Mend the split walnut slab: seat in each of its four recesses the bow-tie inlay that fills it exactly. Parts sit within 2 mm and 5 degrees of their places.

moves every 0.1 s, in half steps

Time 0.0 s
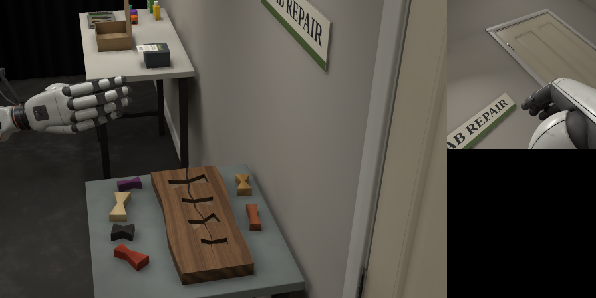C530 R432653595582494557551464422136t521485675i530648677m506649678r482650673l460647646e279623609

hold
B502498500
B506492500
B511483500
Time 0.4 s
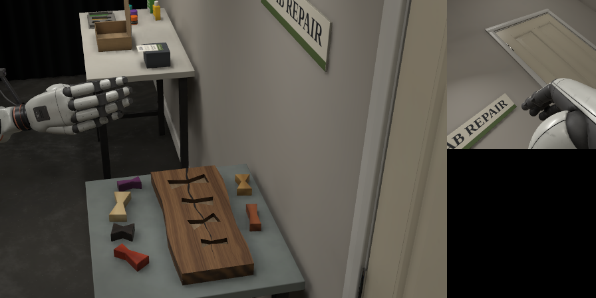C530 R433653593582494556551464422136t521484675i530648677m506649678r482650673l460647646e279623607

B516474500
R502500494 B521467500
B527460500
B530455500
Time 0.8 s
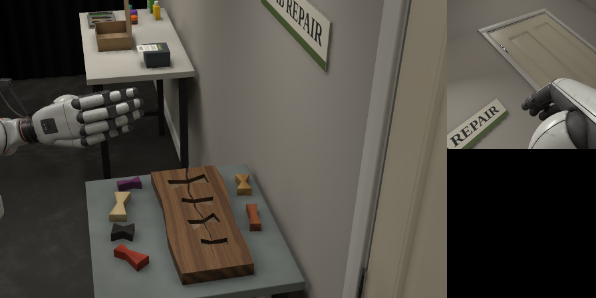C530 R442653576582494556551464422136t521484675i530648677m506649678r482650673l460647646e287623593

B533450500
B535447500
B537444500
B537444500
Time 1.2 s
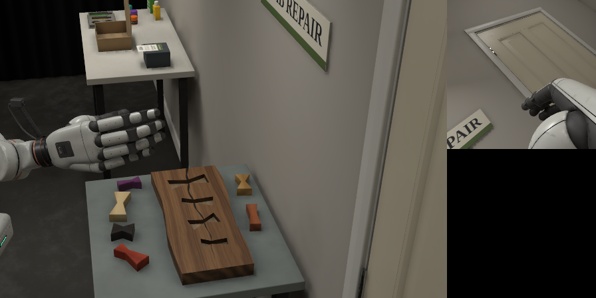C530 R454653554582494556551464422136t521484675i530648677m506649678r482650673l460647646e300623568

B537444500
B535447500
B533449500
B530454500
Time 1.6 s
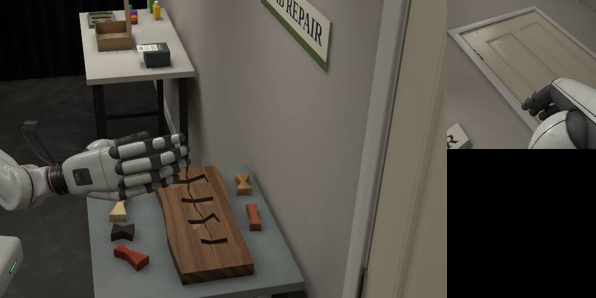C530 R469653526582494557551464422136t521484675i530648677m506649678r482650673l460647646e314623543

B527459500
B523466500
B518472500
B513480500
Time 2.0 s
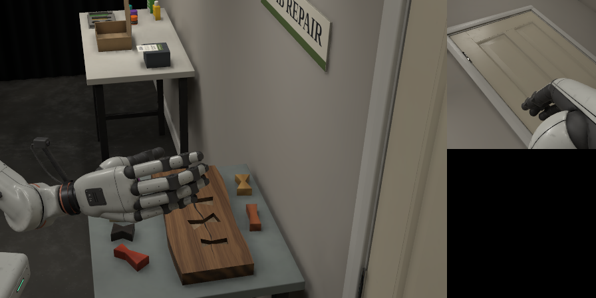C530 R477653511582494557551464422136t521484675i530648677m506649678r482650673l460647646e323623527

B507489500
hold
hold
hold
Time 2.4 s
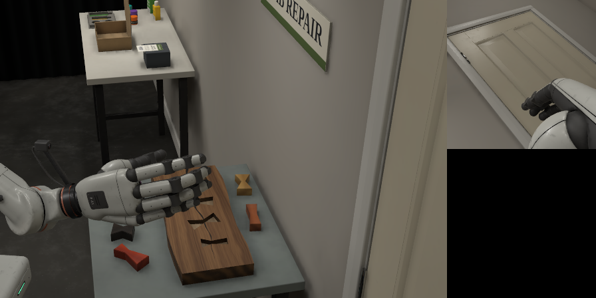C530 R478653510582494557551464422136t521484675i530648677m506649678r482650673l460647646e325623524

hold
hold
Rt509505501i501505498m500487501r500492501l500491505
Rt506513503i501492503m500484502r499484503l496487507
Rt504536505i502485504m499484501r496484503l496487507
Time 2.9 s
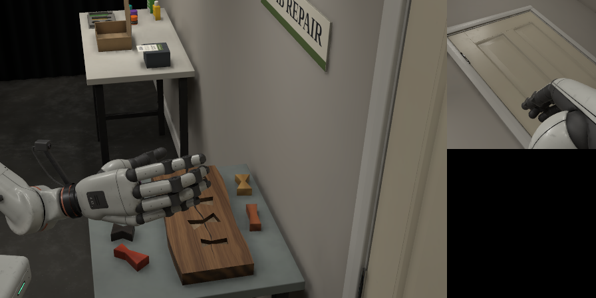C530 R478653510582494557551464422132t527490677i531648677m506639679r482642674l459640650e324623524

Rt500536504i501485504m498485500r494484502l497486506
Rt501535501i500486503m499485499r496484501l497486505
Rt502523499i500495501m501485499r499484500l498486504
Rt501515498i500497500m502485498r501485500l498486503
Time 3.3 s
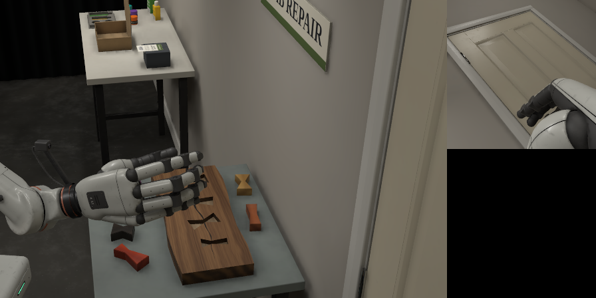C530 R478653510582494557551464422071t528531680i531627682m505620679r477621676l454622657e324623524

Rt501510498i500498500m502485497r502485499l499486503
Rt501507498i500496500m501485497r502485498l500486502
Rt501505498i500492500m500486496r502485498l502486501
Ri500492500m500486495r502485497l503487501
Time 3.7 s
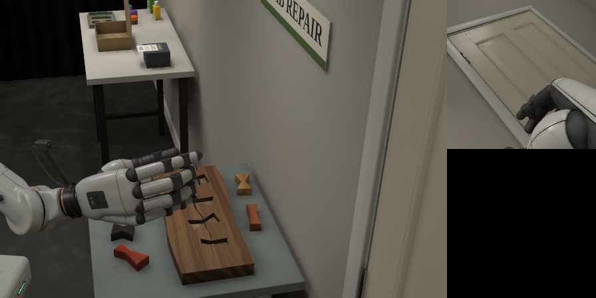C530 R478653510582494557551464422048t530543678i531622683m506601675r479602674l454603660e324623524

Ri499492500m500486495r502486496l504487500
Ri499492499m500487494r502486496l505487499
R502500500i499493500m500487494r502486495l505488499
R508500502500500502500i500494499m501488493r502487494l505488498
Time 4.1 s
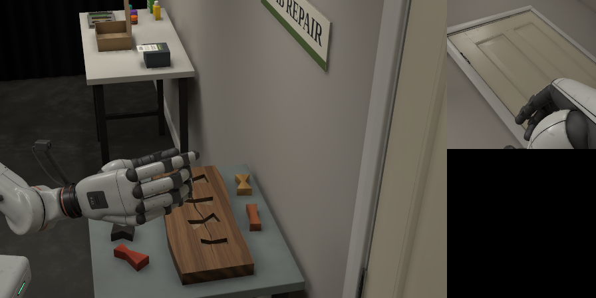C530 R478653510582494557551464422032t530544677i530611682m506584667r482584669l460587659e325623524

R516500504i500494499m501488493r501487494l505488497
R524500506498500504500i500496499m500488492r501487493l505488497
R534502509496500506500i500496499m500489492r501488493l505488496
R542502513496500508500i500496498m500489491r502488492l505488496
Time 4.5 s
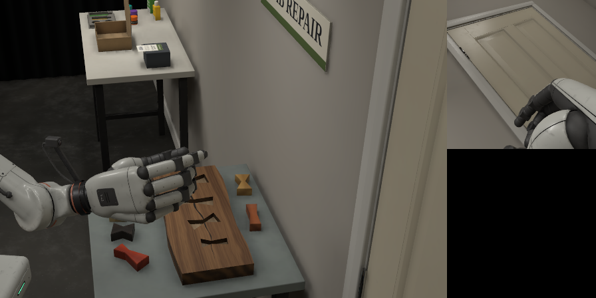C530 R484654511582497557552465423022t530544677i530605681m507569658r483567661l466572656e328622522

R548506517496500510500i500496498m500490491r502489492l505489495
R554508523496498510500i500495499m500491491r502489491l505489495
R561512529496498512500i500495498m500491490r502490491l505491495
R569514537494498514500i500496499m501492490r501490491l504493495
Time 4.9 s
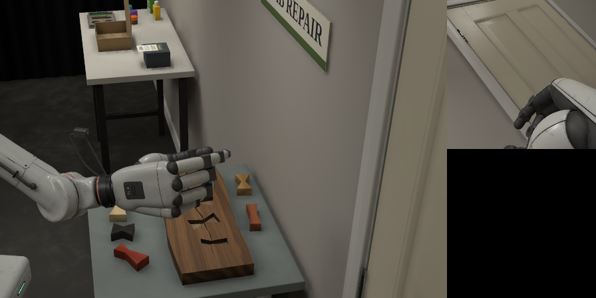C530 R496656517581505558556467424013t530544677i530599679m507557646r486554650l470558650e337620519

R571518545492496514500m500492490r501491490
R575522555490496516500m500493489r501491490l503497497
R577528565490494518500m500493489r501492490l504497496
R575532577490494518500m500494489r501492489l504497496
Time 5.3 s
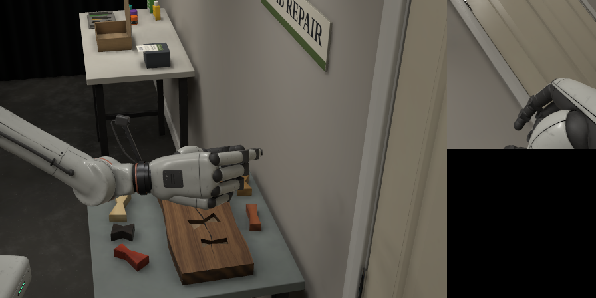C530 R512662529577519561564469429007t530544677i530597678m507547632r487543638l471552646e350620517

R574536587488492520500m500495489r501493489l505497496
R568540597486490520500m500495489r501493489l504497496
R562546605486488520500m500496490r501494489l504497496
R554550615486486520500m501498492r501496491
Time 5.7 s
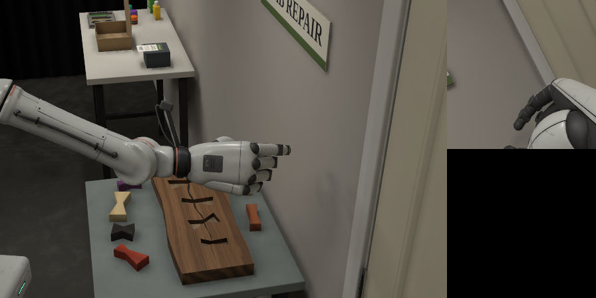C530 R527672551568536564573473437004t530544677i530597678m507541619r488535625l473547640e366622518

R546554623486484520500m500500494r500498493l503499497
R536556629486482518500m500501495r500499494l504499497
R526560634484482518500m500502496r500500495l504499497
R516560636484480518500m500502496r500500495l504499496
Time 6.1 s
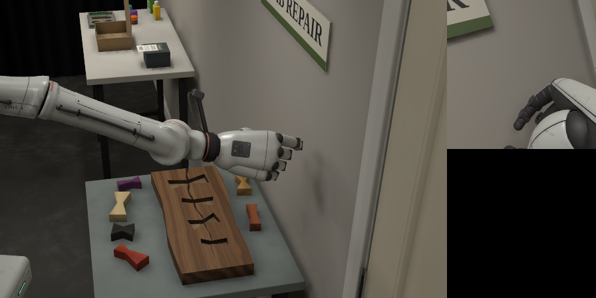C530 R535686579552552567584479451004t530544677i530597678m508541611r489533617l473545637e380627525

R506560636486478518500m500502496r500501495
R496560634486478516500m500502496r500501495l504499496
R484560632486478516500m500502496r500501496l504499496
R476556624486478514500m500502496r500501495l504499496
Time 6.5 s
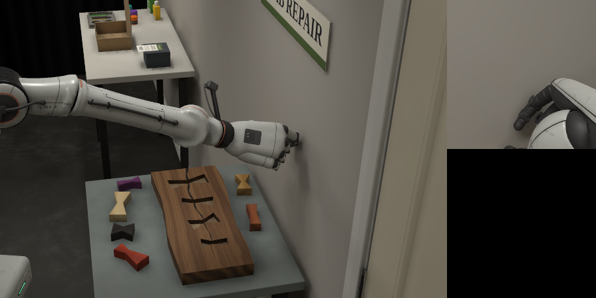C530 R534701609533566568594487467005t530544677i530595678m508544606r489534611l474543632e391634535

R472554619488478512500i500502500m500502496r499501496l504499496
R468552613490478512500i500505500m500502496r499501496l504499496
R464548605490480512500i500508501m500503496r499502496l504499496
R462542595492480510500i500510502m500503497r500502496l504499496
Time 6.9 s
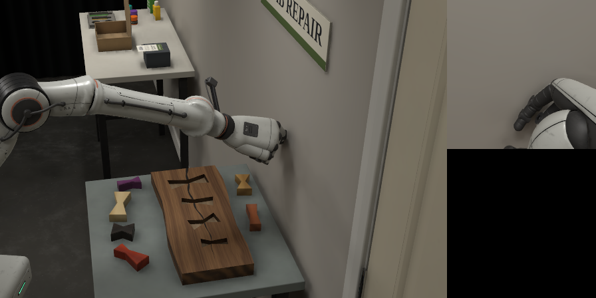C530 R528712631518573566598493482006t530544677i530596677m508546602r488536606l474541629e397641545

R463536581494482508500i501508502m500503497r500502496l504499496
R465530567494484506500i501500500m500503497r500502496l504499496
R469522553496488506500i500495499m500503497r499502496l504499496
R475518538496492504500i499493499m500503497r499502497l504499496
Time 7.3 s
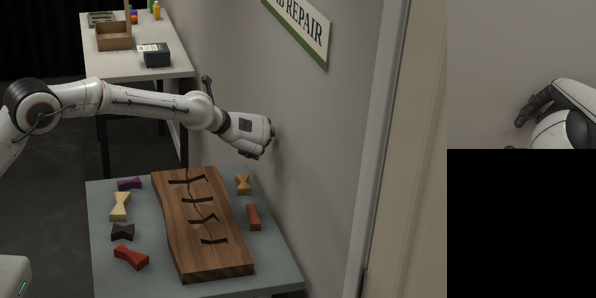C530 R520720648505578563600498494012t530544677i531603679m508550597r488538600l475540625e400646551

R480512526498492502500m500503497r499502497l503500496
R488504516m500503497r500502497l503500496
R494500504500498502500m500503497r500503497l503500496
Rm500503497r500503497l504499495
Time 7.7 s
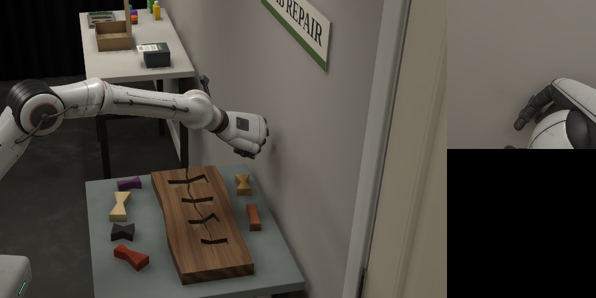C530 R516723653501579561600500499011t530544677i529597678m508555593r488541595l475539620e401648553

Rr499503497l504500495
Rr499503497l503500495
Rr499503497l503500496
Rr499503497l503500495
Rr499503497l503500495
R496494496r499503497l503500495
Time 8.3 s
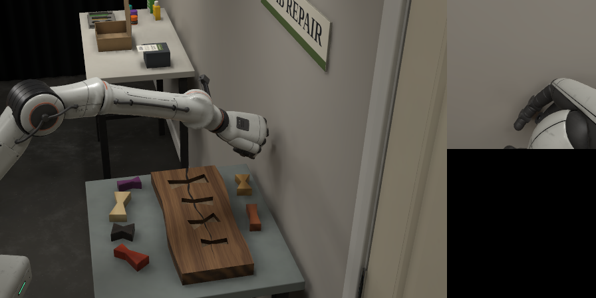C530 R516723653500579561600500499012t530544677i529597678m508557591r487547588l475539614e401648553

Rr499503498l503500495
Rr499503498l503500495
Rr499503498l502500495
Rr500503498l502500496
R498500498l502501496
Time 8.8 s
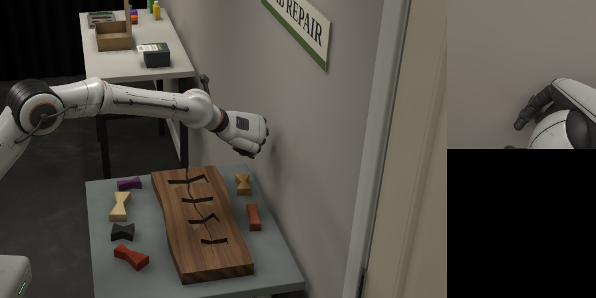C530 R516723653500579561600500499012t530544677i529597678m508557591r486553583l475538607e401648553

R498508498r500501500l502501496e500512502
R498522498l502501496e500526500
R498536498l502501496e500538502
R498546498l502501496e502542502
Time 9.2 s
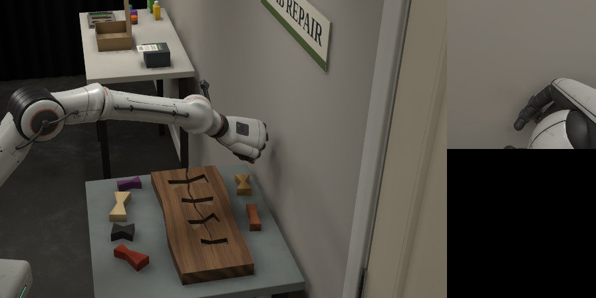C530 R516728653500579561600500499012t530544677i529597678m508557591r486554582l475539603e401653553

R498544498l502501496e500540502
R498536498l502501496e500538500
R498532498l502501496e498538500
R498534498l502501496e500540500
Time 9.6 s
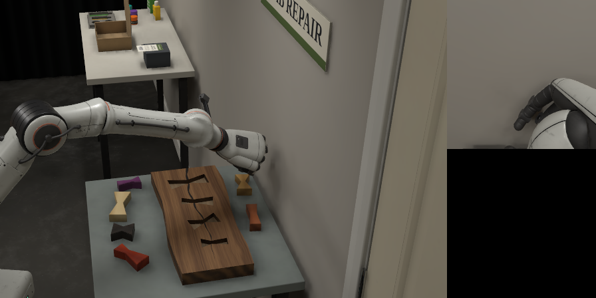C530 R516738653500579561600500499012t530544677i529597678m508557591r486554583l475540599e401661553

R498534498l501501496e500540500
R498534498l501501496e498540500
R498536498l501501496e500540500
R498536498l502502496e500540502
